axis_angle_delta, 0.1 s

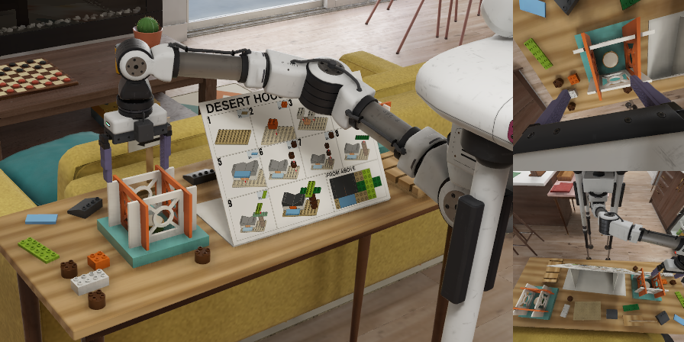R 756 381 177, 1 0 -100, -5 -100 0, 110. Camera -570 1079 933, 72 -53 -45, -58 -81 4

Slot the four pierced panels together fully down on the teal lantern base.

position: -2.6 -1.4 3.1; rotation: -0.61 0.77 0.16 0.2
